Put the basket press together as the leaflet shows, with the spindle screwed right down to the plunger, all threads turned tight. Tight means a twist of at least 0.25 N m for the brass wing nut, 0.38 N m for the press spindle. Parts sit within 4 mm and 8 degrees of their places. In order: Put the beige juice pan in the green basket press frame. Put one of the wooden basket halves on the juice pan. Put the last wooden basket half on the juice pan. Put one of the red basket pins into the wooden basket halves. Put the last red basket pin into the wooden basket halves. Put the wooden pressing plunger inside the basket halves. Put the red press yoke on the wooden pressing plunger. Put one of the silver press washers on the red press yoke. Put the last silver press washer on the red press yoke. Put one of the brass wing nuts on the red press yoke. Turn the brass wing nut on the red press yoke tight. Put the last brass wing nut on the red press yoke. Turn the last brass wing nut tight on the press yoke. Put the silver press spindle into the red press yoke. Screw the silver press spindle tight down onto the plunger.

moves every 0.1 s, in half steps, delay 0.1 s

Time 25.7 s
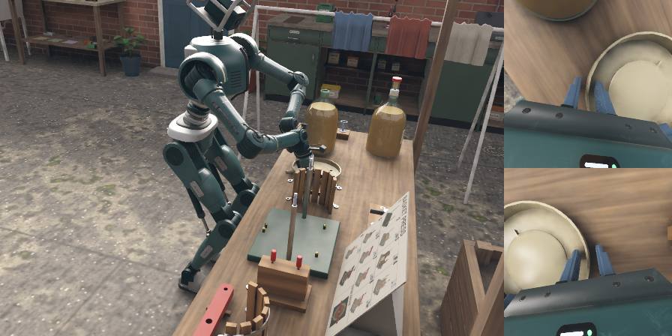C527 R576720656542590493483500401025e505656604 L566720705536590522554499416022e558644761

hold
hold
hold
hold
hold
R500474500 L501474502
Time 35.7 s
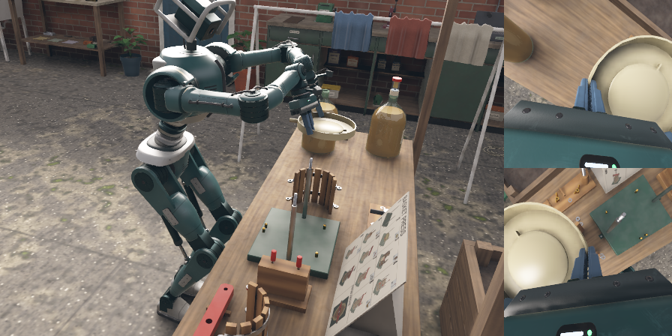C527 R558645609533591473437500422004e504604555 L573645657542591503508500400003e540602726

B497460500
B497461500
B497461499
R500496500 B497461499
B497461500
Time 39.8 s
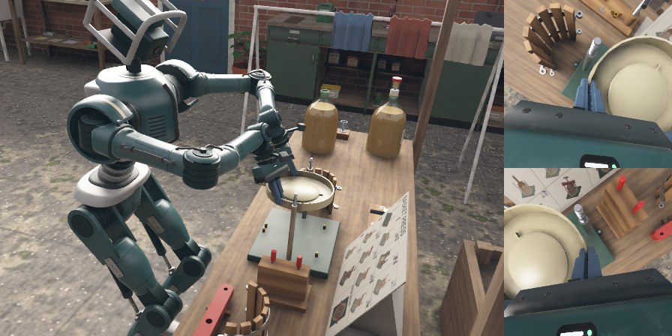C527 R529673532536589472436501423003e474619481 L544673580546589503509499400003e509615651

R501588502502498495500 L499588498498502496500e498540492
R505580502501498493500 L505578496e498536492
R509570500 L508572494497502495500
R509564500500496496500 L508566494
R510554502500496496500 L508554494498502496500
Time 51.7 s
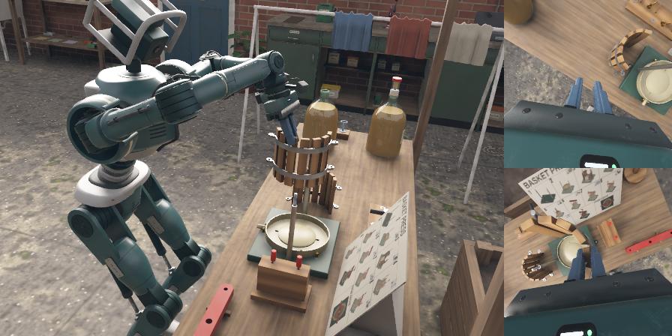C527 R533615524536591479449501414012e463575477 L528646643540592507505505400020e460611696

R511550567500528500500
R507576539500520500500
R502586514501512497500
R498592501501506497500
R497590499e514534496
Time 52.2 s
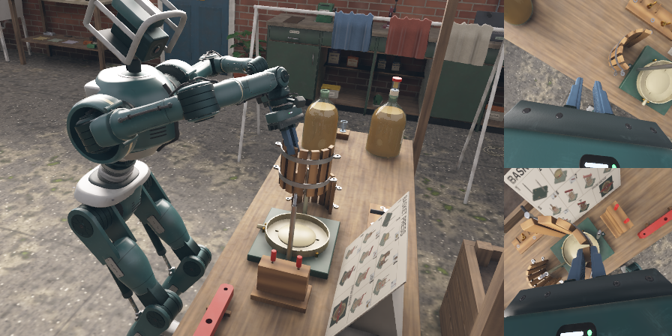C527 R536633536532591473433501426012e472580492 L528646643540592507505505400020e460611696

R498588501e513534500
R498588501e514536502
R497588499
R497588499
R500584500
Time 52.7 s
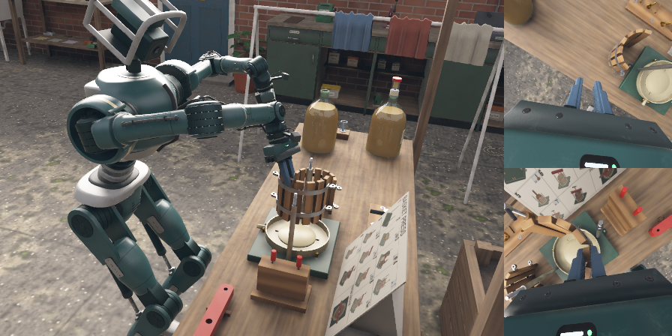C527 R535658536531591472432501426012e475590492 L528646643540592507505505400020e460611696

R498582501
R498562501
R498540501
R500516500
hold
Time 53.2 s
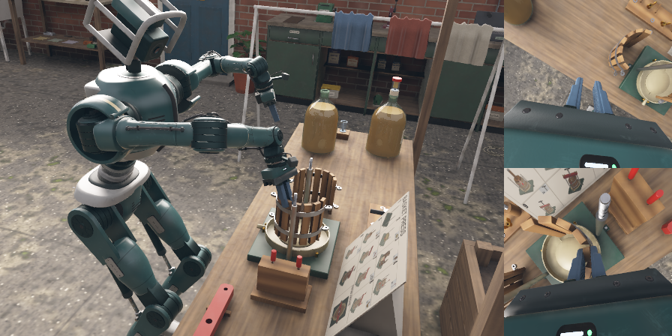C527 R535675536531591473432501426012e478600493 L528646643540592507505505400020e460611696

hold
hold
hold
R500510504
R499524507499502498500
R499524507
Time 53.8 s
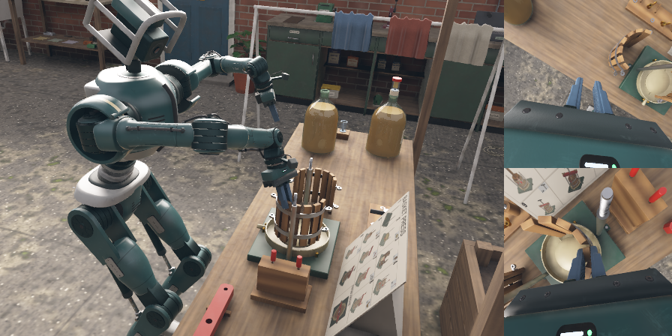C527 R535677537531591473432501427012e478601493 L528646643540592507505505400020e460611696

R500516504
R501508506
R503502507
R503498505
R500500504
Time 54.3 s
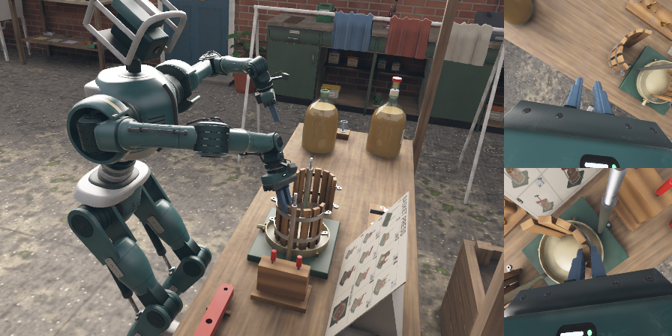C527 R536681538531591472432501427012e479604496 L528646643540592507505505400020e460611696

hold
R500500500
hold
hold
hold
R500500500500500500520
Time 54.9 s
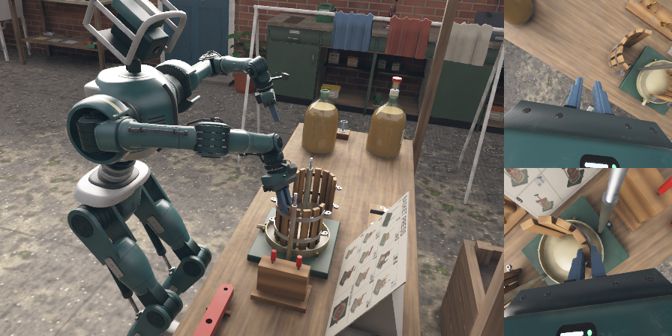C527 R536682539531591472432501427012e479605496 L528646643540592507505505400020e460611696

hold
hold
hold
hold
hold
hold
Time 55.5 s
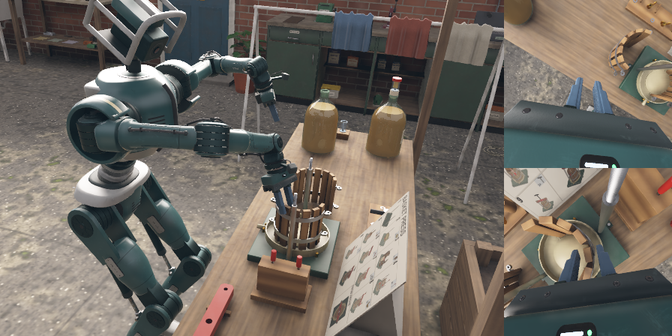C527 R536682539531591472432501427032e479605496 L528646643540592507505505400020e460611696

hold
R500470500 L518514487499498498517
R499440498 L537530474
R488426484498498501500 L552544465499496498500
R475426465 L560550459497496499500
R461436445501498502500 L563552455497496499500e565496465
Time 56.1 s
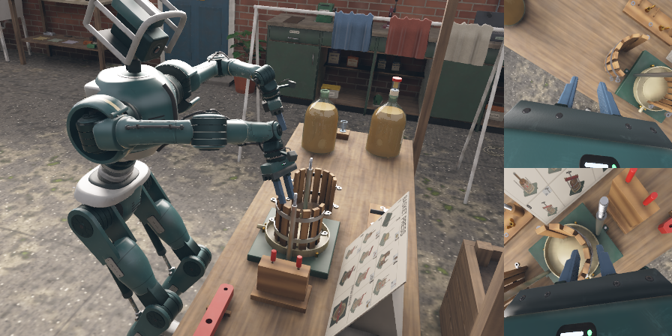C527 R534669536531591472432500426032e478599493 L537653638540591507508504400037e467610693

R450452431499498503500e482474456 L565554455497494497500e566496463
R442468423e453464423 L566554456497494497500
R439476420501498502500 L565552459497496497500
R438478419 L564550457498496496500
R440484418499498503500 L559548457498496496500
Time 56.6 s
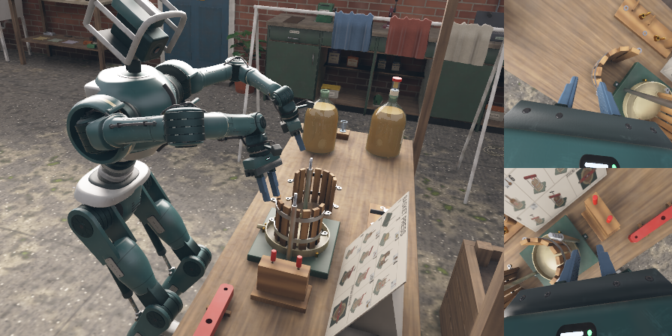C527 R520658517531591472434500425032e466588473 L555667626541591506513501401037e485611682

R440488418 L545538468497496499500
R440488418499498503500 L529524482
R438486419e417492435 L515510491
R438486419497498503500e413498441
R441486419e407508442 L500500500499500498500
